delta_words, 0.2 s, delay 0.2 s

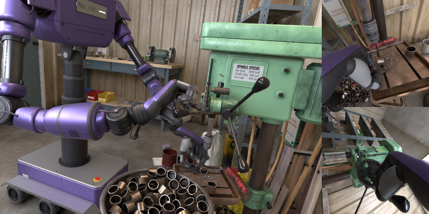R 190 211 827, 98 15 -12, 19 -74 65, 0, tips 37 77 140, 30 83 218, 11 76 130, -17 70 116, -39 68 105. L 233 608 1056, 5 95 -32, -99 0 -15, 5, tips 30 -57 195, 31 -101 197, 11 -76 122, -17 -70 109, -37 -69 98. Camera 612, 2 25 97, 100 -9 0

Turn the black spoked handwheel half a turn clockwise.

R right 1 down 7 away 5t500500500i500501500m500500500r500500500l500500500 L right 0 close 5t500492498i501507498m500500491r500499492l500498493
